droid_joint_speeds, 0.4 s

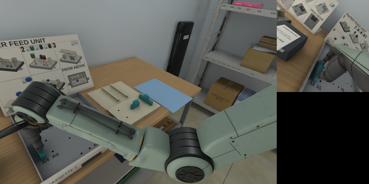R joints -66 32 79 -22 -81 36, 415 602 57, 0 -1 -100, 89 46 -1, 15, tips 19 32 149, 21 78 150, 8 54 75, -14 52 68. Torso joints 613. Camera 13 434 507, 78 -31 -55, -30 -95 12

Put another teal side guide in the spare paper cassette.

[0.05, 0.01, 0.24, 0.03, -0.22, -0.13, 0.74, 0.000, -0.020, 0.000, -0.002, 0.023, 0.000, 0.000, -0.001, 0.022, -0.001, -0.002, 0.019, 0.000]
